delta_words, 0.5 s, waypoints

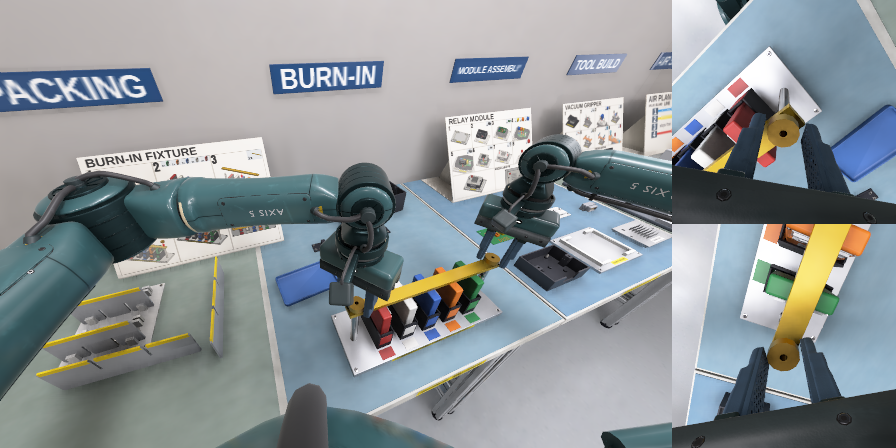R 320 352 340, 0 100 -1, -80 0 60, 31. L 35 352 234, 1 100 -1, -84 1 54, 35. Base. Camera 484, 0 62 79, 100 0 0

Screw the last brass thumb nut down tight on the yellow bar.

R right 0 cw 7 close 21 L right 0 cw 6 close 25
